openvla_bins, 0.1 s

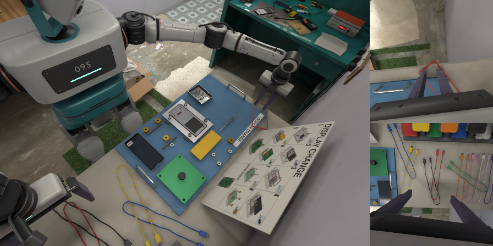R -296 224 469, -8 51 85, -76 52 -39, 128. L 365 -90 928, -8 52 85, 75 59 -28, 33. Base. Camera 1598, 8 -51 -85

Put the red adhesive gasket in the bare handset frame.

128 128 128 128 128 128 255 128 127 126 128 128 128 67 128 128 128
